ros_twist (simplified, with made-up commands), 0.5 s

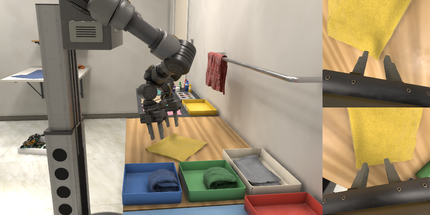R 299 -32 73, 21 -9 -97, 87 -43 23, 38. L 377 132 73, 19 -11 -98, -88 42 -22, 37. Base. Camera 289 -1168 537, 2 96 -28, 100 -2 1

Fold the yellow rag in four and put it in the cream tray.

right_twist: {linear: {x: 0.086, y: -0.029, z: 0.014}, angular: {x: 0.07, y: 0.08, z: 0.65}}
right_gripper: {position: 0.045}
left_twist: {linear: {x: -0.027, y: -0.021, z: 0.013}, angular: {x: -0.01, y: 0.12, z: 0.62}}
left_gripper: {position: 0.042}
cmd_vel: {linear: {x: 0.000, y: 0.000}, angular: {z: 0.000}}
